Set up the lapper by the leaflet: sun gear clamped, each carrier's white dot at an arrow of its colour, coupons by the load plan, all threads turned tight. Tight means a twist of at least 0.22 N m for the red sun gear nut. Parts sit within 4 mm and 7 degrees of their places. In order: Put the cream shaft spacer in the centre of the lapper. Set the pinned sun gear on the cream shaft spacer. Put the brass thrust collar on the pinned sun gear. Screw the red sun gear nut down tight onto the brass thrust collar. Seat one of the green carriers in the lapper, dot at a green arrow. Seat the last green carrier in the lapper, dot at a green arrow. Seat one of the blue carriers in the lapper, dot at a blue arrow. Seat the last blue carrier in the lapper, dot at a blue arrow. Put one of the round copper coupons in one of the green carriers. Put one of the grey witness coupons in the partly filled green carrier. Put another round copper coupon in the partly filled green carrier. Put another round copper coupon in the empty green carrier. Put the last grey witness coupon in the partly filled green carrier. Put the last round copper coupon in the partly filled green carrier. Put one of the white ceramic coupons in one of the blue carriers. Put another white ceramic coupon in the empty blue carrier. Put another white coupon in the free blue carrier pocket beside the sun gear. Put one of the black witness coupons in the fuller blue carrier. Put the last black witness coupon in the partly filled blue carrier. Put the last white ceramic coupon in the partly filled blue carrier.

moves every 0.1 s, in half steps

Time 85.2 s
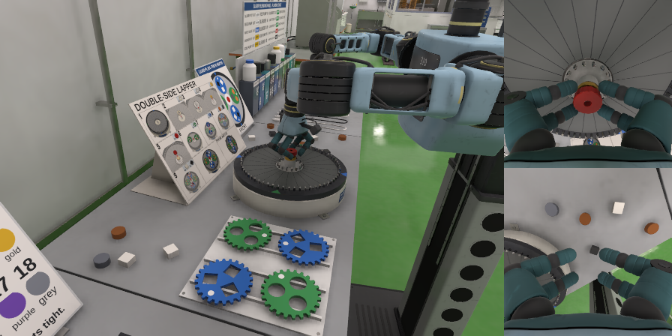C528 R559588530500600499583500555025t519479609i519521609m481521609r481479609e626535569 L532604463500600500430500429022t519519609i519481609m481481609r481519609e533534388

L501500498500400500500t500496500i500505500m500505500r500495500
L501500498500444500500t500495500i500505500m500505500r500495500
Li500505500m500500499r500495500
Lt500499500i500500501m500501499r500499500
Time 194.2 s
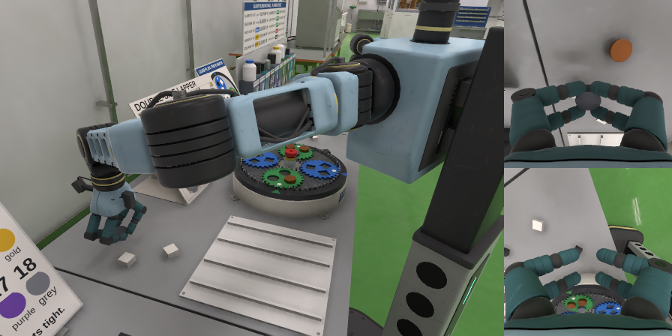C528 R590587526500600500573500432019t519483609i519518609m481517609r481483609e665537512 L433616385499600500533500594004t519510607i519490607m481489607r481511607e485536333

L606470576501548498500
L609474575499548497500
L609474575499548497500
L609476575499548497500
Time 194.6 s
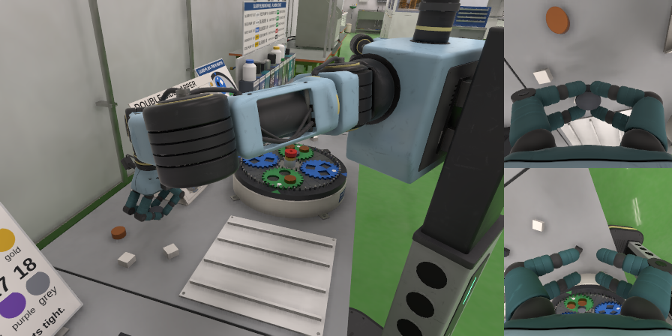C528 R590587526500600500573500432019t519483609i519518609m481517609r481483609e665537512 L452611399499600500560501580004t519510607i519490607m481489607r481511607e485535333

L609476575501548498500
L609478575501548498500
L609478575501548498500
L609478575501550498500
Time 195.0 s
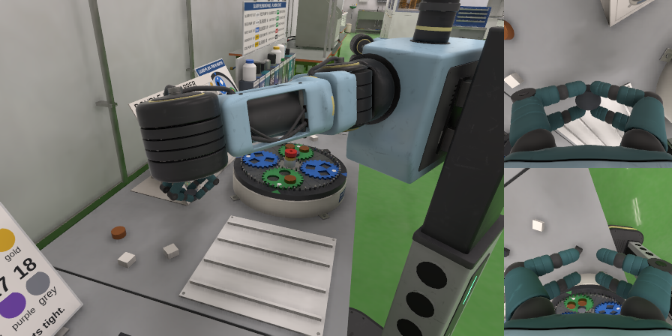C528 R590587526500600500573500432019t519483609i519518609m481517609r481483609e665537512 L470607412499600500579501561004t519510607i519490607m481489607r481511607e481536338

Re502500501 L609478575501550498500e459504569
L610480573501548498500e454500580
L608480572501548498500
L609480570501548498500
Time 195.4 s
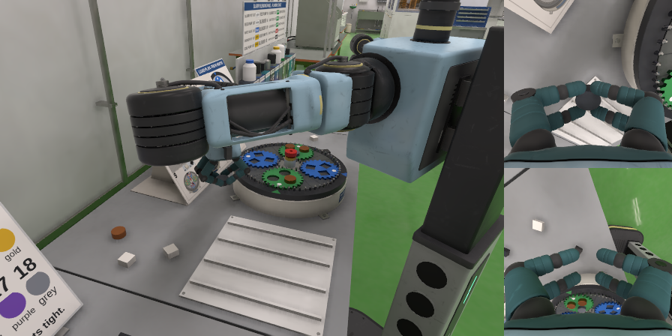C528 R590587526500600500573500432019t519483609i519518609m481517609r481483609e665538512 L487604424499600500593501537004t519510607i519490607m481489607r481511607e474537350

L609480570499548497500
L612484570499548497500
L613488568501548498500
L617494566501548498500e490500641
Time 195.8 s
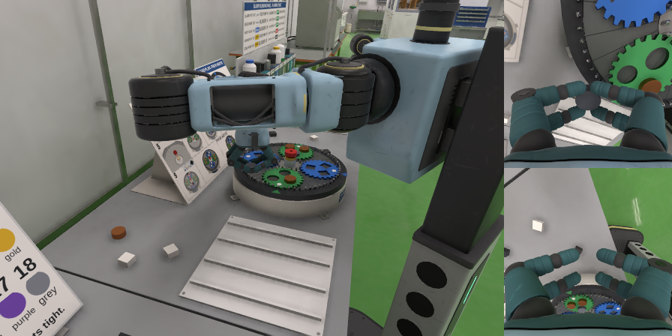C528 R590587526500600500573500432019t519483609i519518609m481517609r481483609e665538512 L503601435500600499599500514004t519510607i519490607m481489607r481511607e469537370

L618500564501546498500
L609508559501542498500
L595516552501534498500
L564528534501522498500
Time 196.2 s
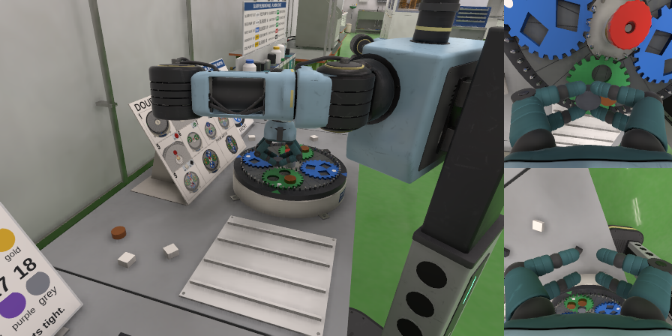C528 R590587526500600500573500432019t519483609i519518609m481517609r481483609e665538512 L522602446499600499599501487004t519510607i519490607m481489607r481511607e470538392

L535536516
L513530506
L503518499503502499500
hold
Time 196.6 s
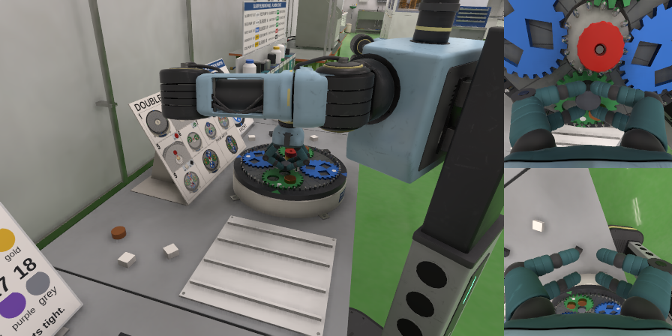C528 R590587526500600500573500432019t519483609i519518609m481517609r481483609e665538512 L527607449500600499598500482004t519510607i519490607m481489607r481511607e471541398

hold
L501500498
hold
L500500496
L499502495
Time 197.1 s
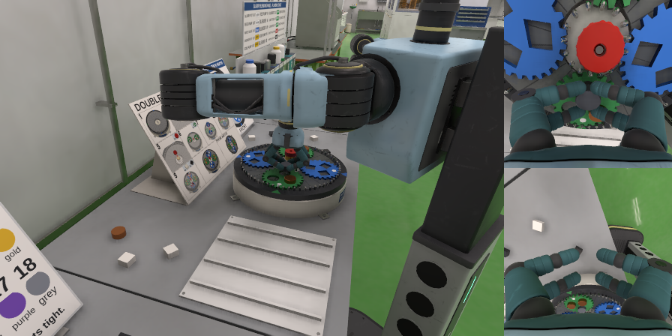C528 R590587526500600500573500432019t519483609i519518609m481517609r481483609e665538512 L527607449500600500598500482004t519510607i519490607m481489607r481511607e471541397

L499506495t500494495i500509493m500510492r500490492
L499512495
L499516497
L499518497
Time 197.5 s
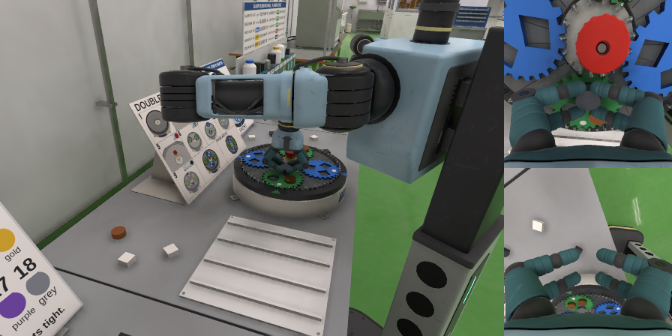C528 R590587526500600500573500432019t519483609i519518609m481517609r481483609e665538512 L527609448500600500598500482004t519510607i519490607m481489607r481511607e471542397

L499514497
hold
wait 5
L500500496
hold
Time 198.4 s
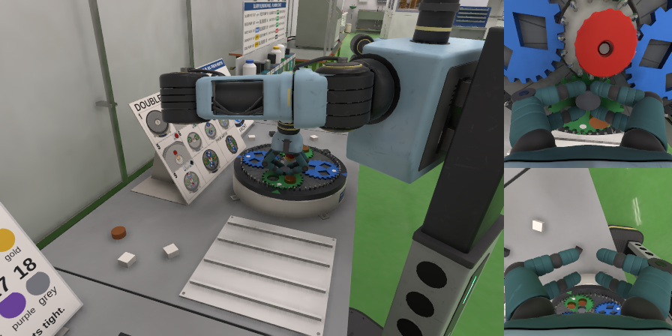C528 R590587526500600500573500432019t519483609i519518609m481517609r481483609e665538512 L526611448500600500598500482004t519510607i519490607m481489607r481511607e471543397

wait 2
Lt500497498i500505497m500506496r500494496
Lt500500501i500501500m500501500r500500501
Lt500502500i500498500m500498500r500502500
Lt500504500i500496500m500496500r500504500
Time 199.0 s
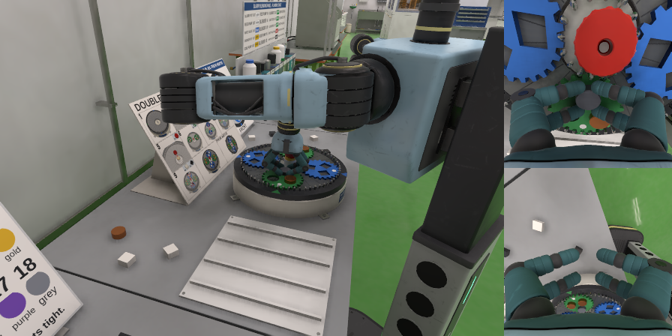C528 R590587526500600500573500432019t519483609i519518609m481517609r481483609e665538512 L526611448500600500598500482006t519511608i519489608m481488608r481512608e471543397

Lt500505499i500495499m500495499r500505499
hold
Lm500498500
Li500499500
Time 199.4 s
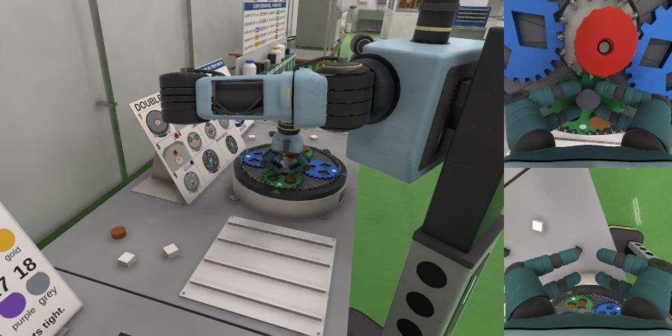C528 R590587526500600500573500432019t519483609i519518609m481517609r481483609e665538512 L526611448500600500598500482015t519516607i519484607m481484607r481517607e471543397

L499492497
L499480497
L488464493
L469450481t500500501i500499501r500500501
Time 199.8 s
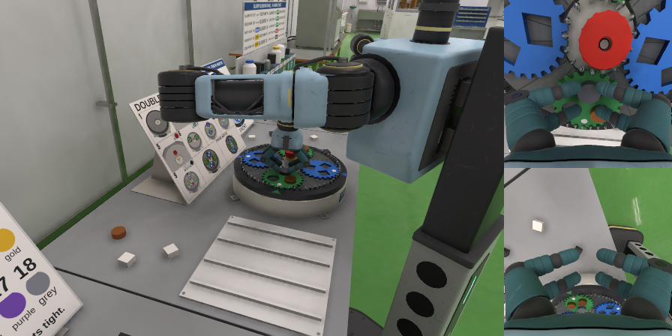C528 R590587526500600500573500432019t519483609i519518609m481517609r481483609e665538512 L526607448500600500598500482016t519516607i519484607m481483608r481517607e471541396

L438450467500498500500t500501501m500499501
L405464452500496500500t500501501i500498501
L383484442t500504501i500495501m500496501r500504501
L371498434498494499500t500504501m500496501
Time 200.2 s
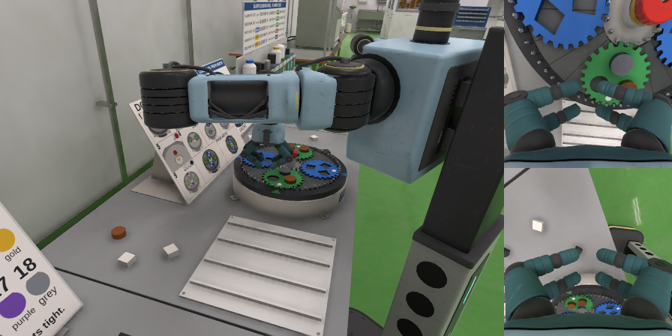C528 R590587526500600500573500432019t519483609i519518609m481517609r481483609e665538512 L511602441500600501599500483021t519519608i519481608m481482608r481519608e468538380

L368508432
L367512434499494502500
L367514434499494502500
L365516433
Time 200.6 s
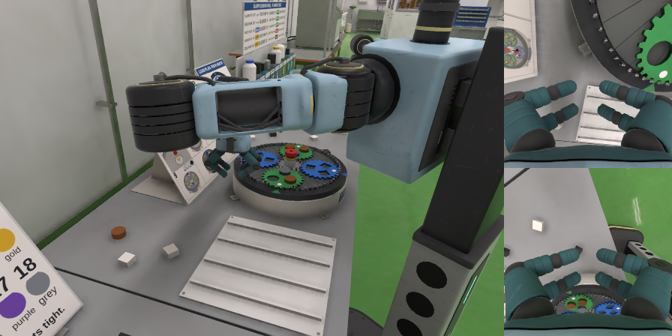C528 R590587526500600500573500432019t519483609i519518609m481517609r481483609e665538512 L489603430501600501599499486025t519521609i519479609m481479609r481521608e471537358

L366518431499494502500
L366518431
L365518433499494502500
L365518433
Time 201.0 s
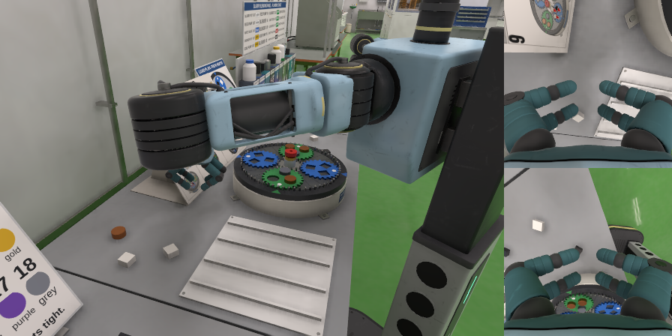C528 R590587526500600500573500432019t519483609i519518609m481517609r481483609e665538512 L467606420501600500599499489025t519521609i519479609m481479609r481521608e477537346

L367520434498494503500
L367522434
L367522434498494503500
L367524434499494502500
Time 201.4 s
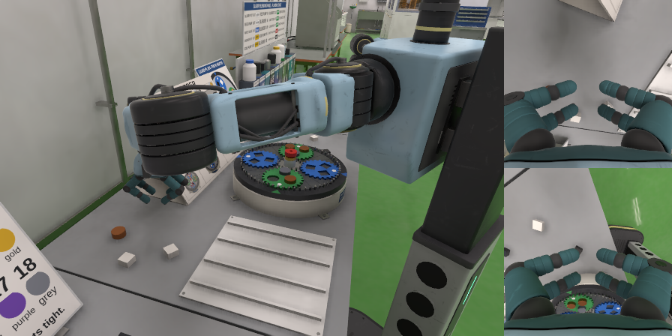C528 R590587526500600500573500432019t519483609i519518609m481517609r481483609e665538512 L446610409501600500600499492025t519521609i519479609m481479609r481521608e478537342

L374528438
L385532443501496503500
L413538455e486502524
L447542473
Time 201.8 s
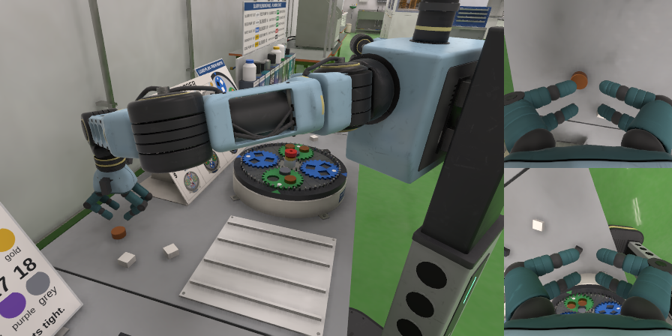C528 R590587526500600500573500432019t519483609i519518609m481517609r481483609e665538512 L429614402501600500600499494025t519521609i519479609m481479609r481521608e477538345

L474538485
L491526495
hold
L501504498
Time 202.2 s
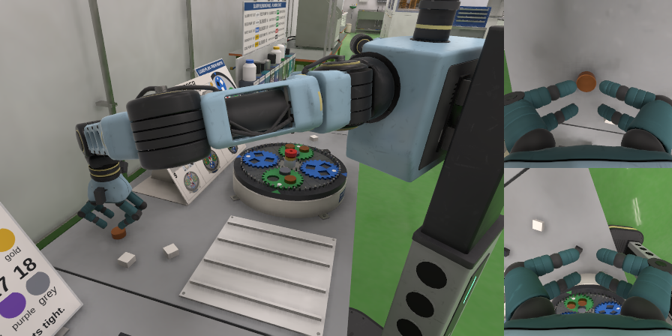C528 R590587526500600500573500432019t519483609i519518609m481517609r481483609e665538512 L426619400500600500600500494025t519521609i519479609m481479609r481521608e476539347

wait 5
L503498499
hold
hold
L501516505
L500534507
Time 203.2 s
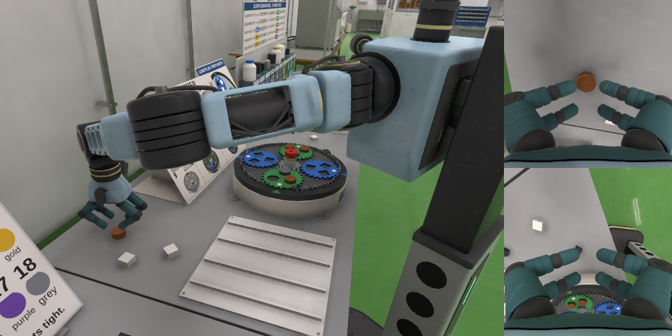C528 R590587526500600500573500432019t519483609i519518609m481517609r481483609e665538512 L426620400500600500600500494025t519521609i519479609m481479609r481521608e476539348

L500542507
L500538504
L500528500t500498499i500503499m500503498r500497499
L502518501t500500501i500500501m500501500r500500501
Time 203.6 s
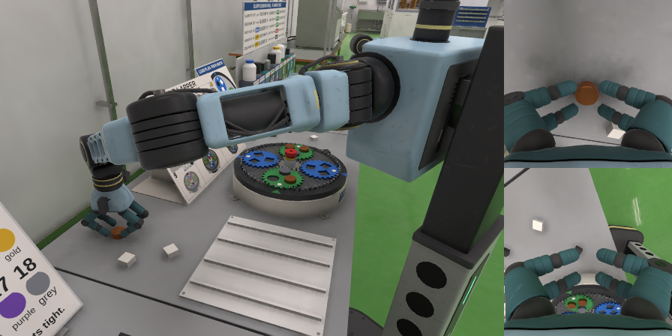C528 R590587526500600500573500432019t519483609i519518609m481517609r481483609e665538512 L426627401500600500600500494025t519520609i519479609m481480609r481521608e474540350

L501510498t500498499i500504499m500504498r500496499
Lt500500501i500500501m500500501r500500501
Lt500498499i500503499m500503499r500497499
Lt500496501i500504501m500504501r500496501
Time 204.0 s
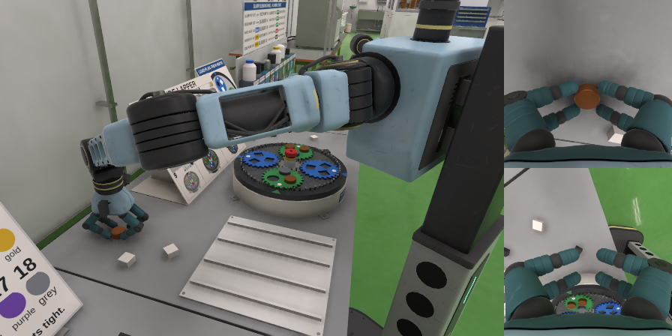C528 R590587526500600500573500432019t519483609i519518609m481517609r481483609e665538512 L426628401500600500600500494022t519519609i519481609m481482608r481519608e474541351

L503498499t500495501
Lt500495501i500504501m500504501r500496501
Lt500495500i500505500m500504501r500495500
Lt500495499i500505500m500505500r500495500
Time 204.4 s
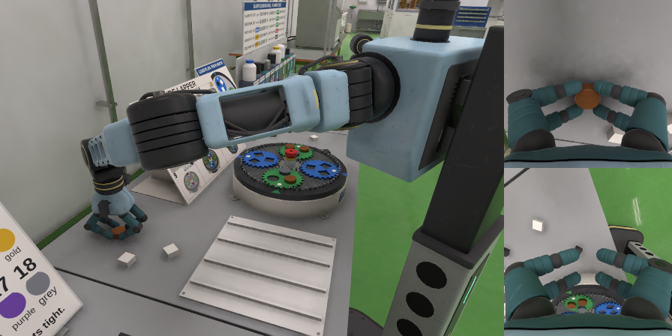C528 R590587526500600500573500432019t519483609i519518609m481517609r481483609e665538512 L426628401500600500600500494012t519514610i519485609m481486609r481515609e474541351

Lt500498498i500503498m500503498r500497498
Lt500494494i500510492m500510492r500491492
Lt500490491i500515486m500515486r500486487
Lt500491493i500513489m500513489r500487490
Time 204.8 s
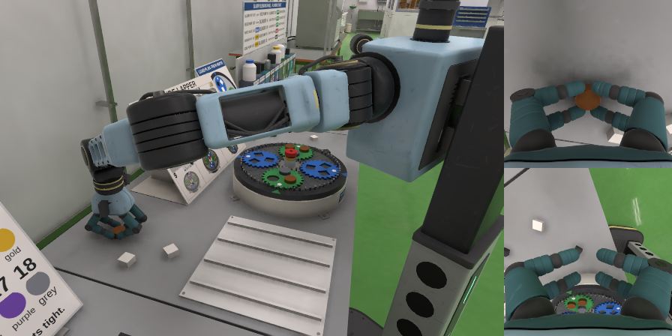C528 R590587526500600500573500432019t519483609i519518609m481517609r481483609e665538512 L426628401500600500600500494006t519511608i519489608m481489607r481511607e474541351

L503492499t500492494i500512490m500511491r500489492
L503486499i500512491m500511492
L506470501r500490493
L515454507t500493495m500510492
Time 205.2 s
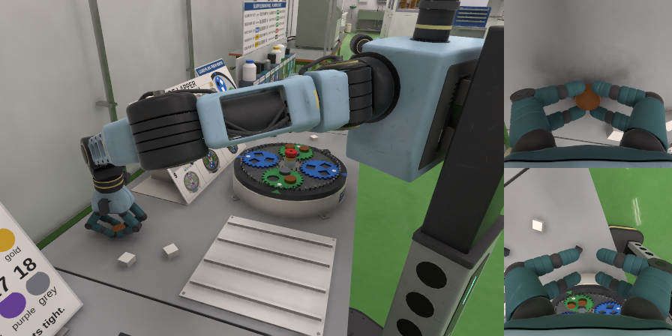C528 R590587526500600500573500432019t519483609i519518609m481517609r481483609e665538512 L426627401500600500600500494006t519511608i519489608m481490607r481510607e475540350

L544446520500504500500i500511491
L578446533500508500500
L606452545498514499500
L621456552498514499500
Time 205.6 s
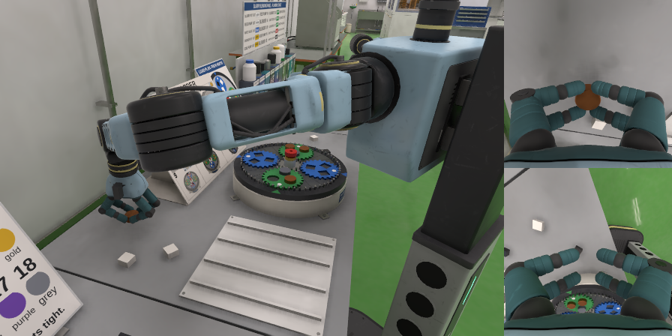C528 R590587526500600500573500432019t519483609i519518609m481517609r481483609e665538512 L433619405499600500600501492006t519511608i519489608m481490607r481510607e477538345

L628460556500516500500
L630462555501516498500
L630464555501516498500
L632464556499516497500
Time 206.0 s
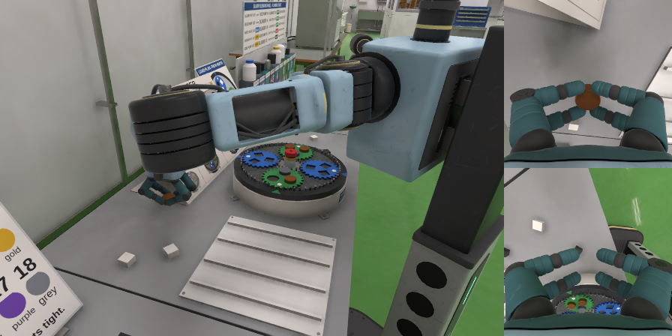C528 R590587526500600500573500432019t519483609i519518609m481517609r481483609e665538512 L456612415499600500598501482006t519511608i519489608m481490607r481510607e478537344

L632466556499516497500
Re501500503 L632466556499516497500e479496543
L632466556501516498500e474496555
L630466555501516498500e471492567
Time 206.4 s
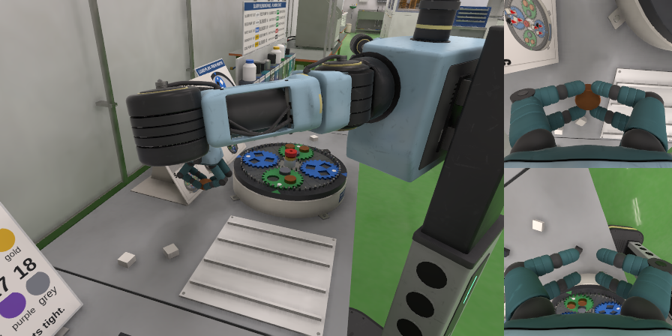C528 R590587526500600500573500432019t519483609i519518609m481517609r481483609e665538512 L477606424499600500596501473006t519511608i519489608m481490607r481510607e475537349

L632468556501516498500
L633472554499516497500
L636478554499516497500
L633486550499516497500
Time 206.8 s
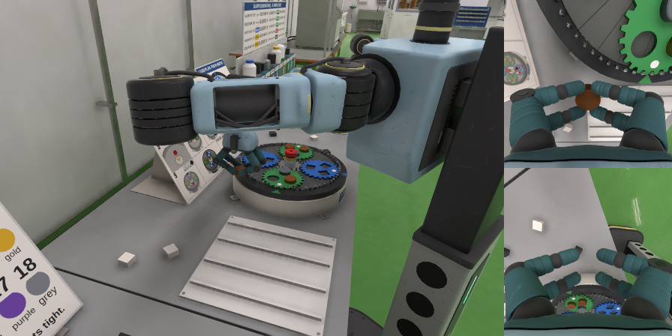C528 R590587526500600500573500432019t519483609i519518609m481517609r481483609e665538512 L495602433499600500594501466006t519511608i519489608m481490607r481510607e470536364

L626498543501516498500
L611510532501514498500
L577526519e502512578
L544536508
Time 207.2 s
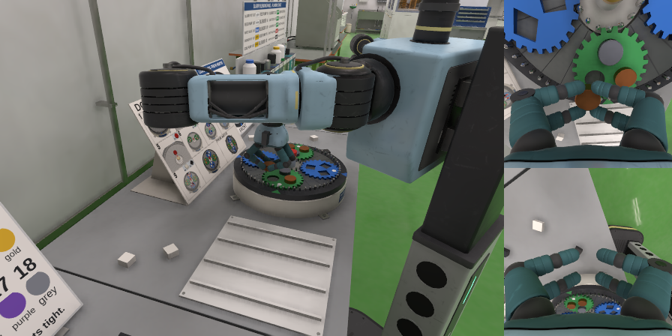C528 R590587526500600500573500432019t519483609i519518609m481517609r481483609e665538512 L516603440499600500591501458006t519511608i519489608m481490607r481510607e468538381

L518532501
Lm500510493r500491494
hold
hold
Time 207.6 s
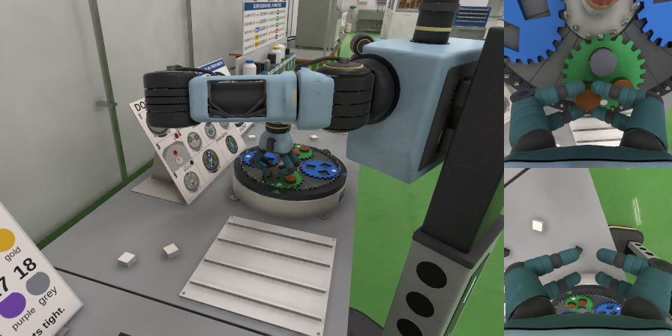C528 R590587526500600500573500432019t519483609i519518609m481517609r481483609e665538512 L518607440500600500590500457006t519511608i519489608m481490607r481510607e469539384

hold
L499500497
L500502496
L499508495
L500514496
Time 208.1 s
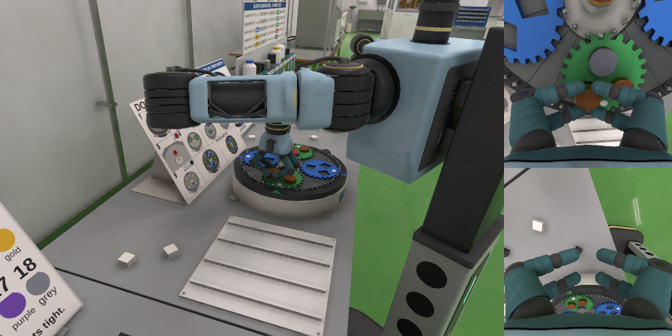C528 R590587526500600500573500432019t519483609i519518609m481517609r481483609e665538512 L518608440500600500590500457006t519511608i519489608m481490607r481510607e469540383

L499516497
L500514500
hold
L501504498
